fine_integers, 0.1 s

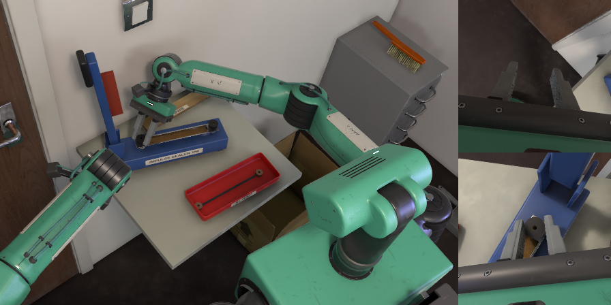R 683 101 95, -28 52 -81, 88 48 0, 27. L 511 346 177, 30 29 -91, 70 -72 0, 46. Base. Camera -94 466 1216, 45 -40 -80, -53 -84 12
68252,10104,9502,-13097,-22058,-4237,2668,51084,34585,17662,-27053,-10926,-5900,4577,0,0,0

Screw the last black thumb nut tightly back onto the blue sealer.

68260,10117,9507,-16402,-20320,-5261,2067,51054,34435,17750,-27048,-10916,-5911,4577,0,0,0
